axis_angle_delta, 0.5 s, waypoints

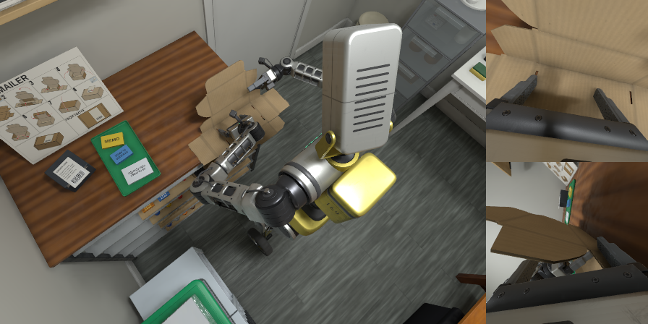R 495 -104 959, 11 98 -15, 35 -18 -92, 110. L 453 28 878, 69 -3 -72, -4 -100 0, 109. Base. Camera 26 400 1921, 23 -26 -94, -66 -75 5

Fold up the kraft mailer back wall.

right position: -4.7 0.2 -0.6; rotation: -0.08 -0.98 0.16 20.8
left position: 0.0 0.1 -0.9; rotation: 0.76 0.50 0.41 1.7; gripper: 11.0
base: 0.0 0.0 0.0
